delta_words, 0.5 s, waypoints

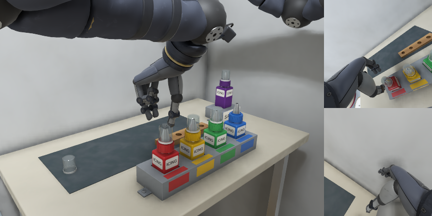R 35 60 957, 0 100 0, -70 0 72, 96, tips 15 -12 123, 21 106 124, 4 106 125, -13 107 122, -28 104 102. L -1 213 538, -1 100 0, 70 0 -71, 40, tips 14 -19 124, 24 -74 125, 6 -75 125, -10 -41 60, -21 -39 54. Camera 374, 0 34 94, 100 0 0

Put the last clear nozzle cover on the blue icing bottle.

R right 0 L left 107 down 2 away 22 tipaway 0 open 1t500501500i500500500m500500500r500500504l501500504
